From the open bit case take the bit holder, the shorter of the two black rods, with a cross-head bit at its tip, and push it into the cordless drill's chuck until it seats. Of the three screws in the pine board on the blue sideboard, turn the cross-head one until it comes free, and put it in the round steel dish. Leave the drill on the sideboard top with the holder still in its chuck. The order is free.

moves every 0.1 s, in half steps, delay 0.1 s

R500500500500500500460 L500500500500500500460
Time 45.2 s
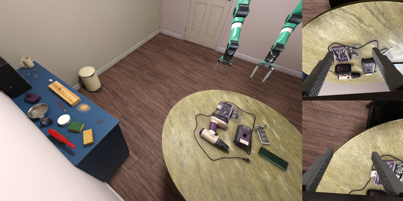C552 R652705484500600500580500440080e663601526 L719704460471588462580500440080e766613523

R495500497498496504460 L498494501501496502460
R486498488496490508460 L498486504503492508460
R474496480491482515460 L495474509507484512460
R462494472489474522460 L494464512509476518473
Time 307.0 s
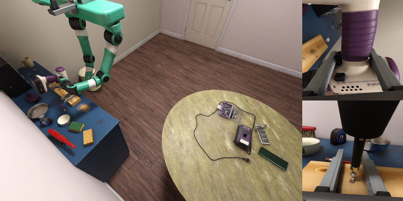C552 R311733436440500420420500560036e356696532 L317683452422512562511406533065e408684455

hold
hold
hold
hold
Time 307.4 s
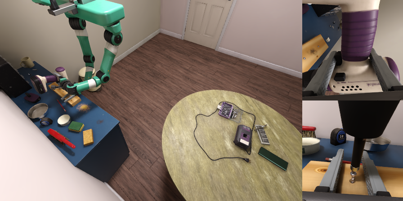C552 R311733436440500420420500560036e356696532 L317683452422512562511406533065e408684455

hold
hold
hold
hold
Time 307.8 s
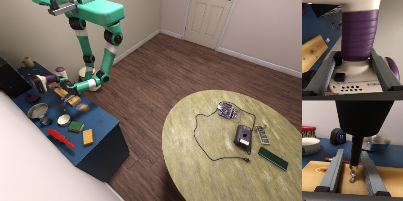C552 R311733436440500420420500560036e356696532 L317683453423512562511406532064e408684455

hold
hold
hold
hold
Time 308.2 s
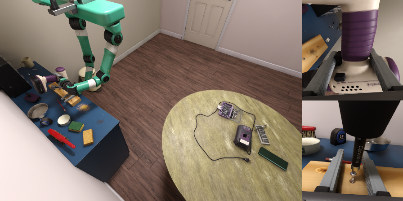C552 R311733436440500420420500560036e356696532 L317683453423512562511406532065e408684455

hold
hold
hold
hold
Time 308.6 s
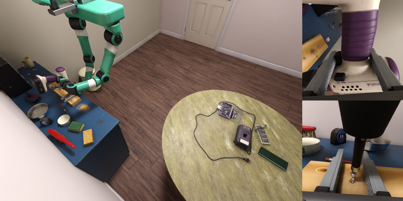C552 R311733436440500420420500560036e356696533 L317683452423512562511406533064e408684455

hold
hold
hold
hold
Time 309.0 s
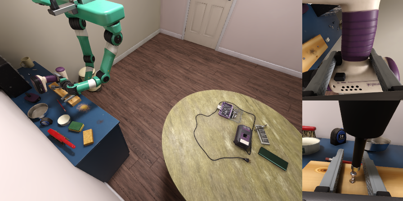C552 R311733436440500420420500560036e356696532 L317683452422512562511406532065e408684455

hold
hold
hold
hold
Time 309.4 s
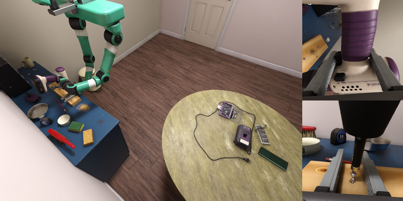C552 R311733436440500420420500560036e356696533 L317683453423512562511406532064e408684455

hold
hold
hold
hold
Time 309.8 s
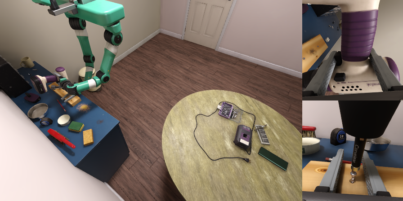C552 R311733436440500420420500560036e356696532 L317683453423512562511406532065e408684455

hold
hold
hold
hold
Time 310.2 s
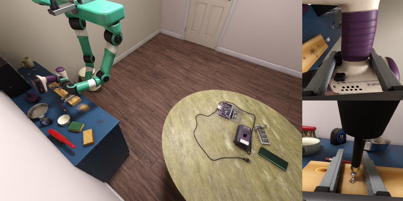C552 R311733436440500420420500560036e356696533 L317683452422513562511406532065e408684455

hold
hold
hold
hold
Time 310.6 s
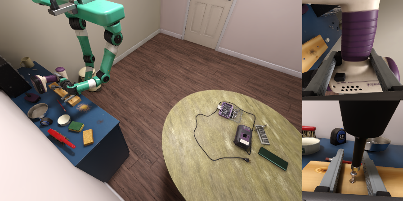C552 R311733436440500420420500560036e356696533 L317683453423512562511406532065e408684455

hold
hold
hold
hold
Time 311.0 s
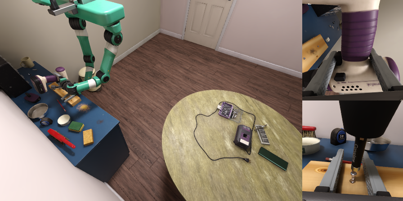C552 R311733436440500420420500560036e356696533 L317683452423512562511406533065e408683455

hold
hold
hold
hold
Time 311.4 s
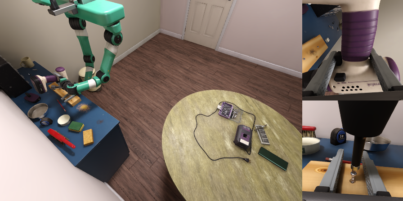C552 R311733436440500420420500560036e356696533 L317683453423512562511406532065e408684455

hold
hold
hold
hold
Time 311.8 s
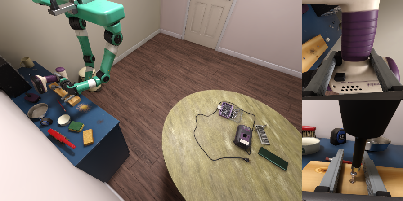C552 R311733436440500420420500560036e356696533 L317683452423512562511406533065e408684455

hold
hold
hold
hold
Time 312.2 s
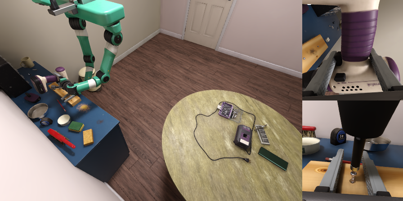C552 R311733436440500420420500560036e356696533 L317682452422512562511406532065e408684455

hold
hold
hold
hold
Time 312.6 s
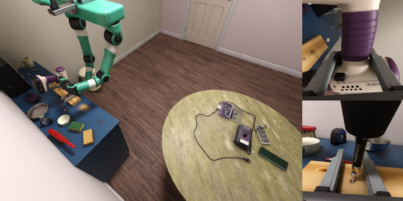C552 R311733436440500420420500560036e356696533 L317683453422512562511406533065e408684455

hold
hold
hold
hold
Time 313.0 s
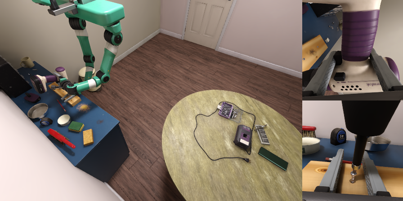C552 R311733436440500420420500560036e356696533 L317683453423513562511406532065e408684455

hold
hold
hold
hold
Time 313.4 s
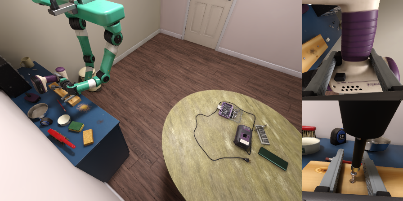C552 R311733436440500420420500560036e356696533 L317683452423513562511406533065e408684455

hold
hold
hold
hold
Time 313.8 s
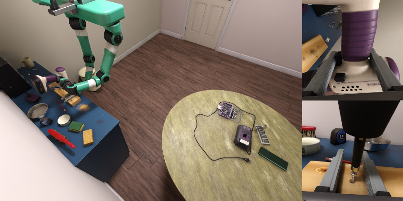C552 R311733436440500420420500560036e356696533 L317683453423512562511406532065e408684455

hold
hold
hold
hold
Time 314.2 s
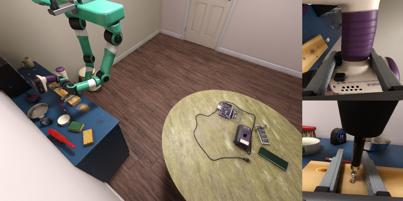C552 R311733436440500420420500560036e356696533 L317683453423512562511406532065e408684455

hold
hold
hold
hold
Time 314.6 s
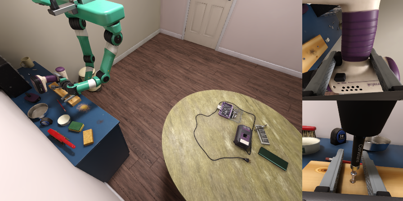C552 R311733436440500420420500560036e356696533 L317683453423512562511406532065e408683455

hold
hold
hold
hold
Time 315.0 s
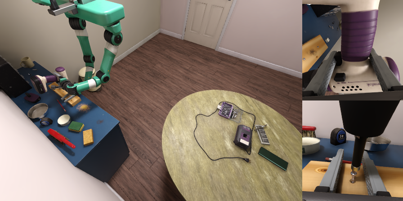C552 R311733436440500420420500560036e356696533 L317683453423512562511406532065e408683455

hold
L504534505
hold
hold
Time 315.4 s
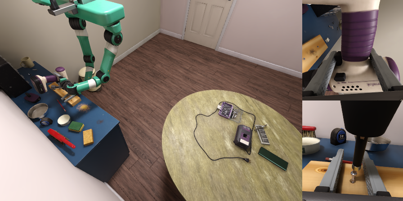C552 R311733436440500420420500560036e356696533 L317683452423513562511406533065e408683455

L502534506
hold
L502532506
hold
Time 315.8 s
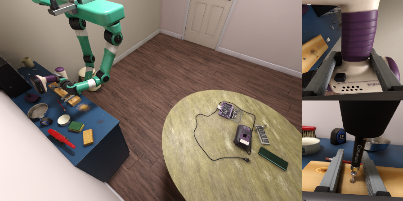C552 R311733436440500420420500560036e356696533 L316682452423512562511406533065e407683455

hold
hold
hold
hold
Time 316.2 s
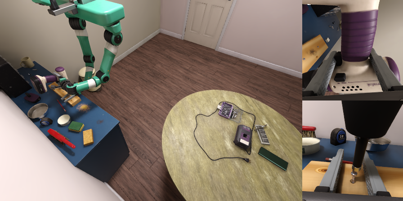C552 R311733436440500420420500560036e356696532 L316683453423512562511406533065e407683455

hold
hold
hold
hold
